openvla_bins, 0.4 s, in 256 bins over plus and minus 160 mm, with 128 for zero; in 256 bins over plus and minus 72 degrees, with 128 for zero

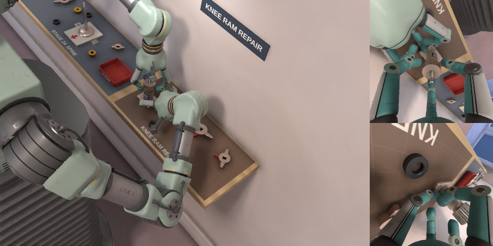R -95 -57 1281, -47 -5 88, -32 -92 -22, 17, tips 0 12 140, 16 10 109, -16 9 109. L -110 -123 1239, -12 61 79, -80 40 -44, 46, tips 0 31 146, 27 -16 146, -27 -15 146. Base. Camera 1814, 12 -61 -79

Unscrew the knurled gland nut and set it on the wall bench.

128 128 128 128 128 128 60 128 128 128 128 128 128 128 128 128 128 128 128 117 181 196 92 128 129 128 128 128 128 128 128 128 128 128 128
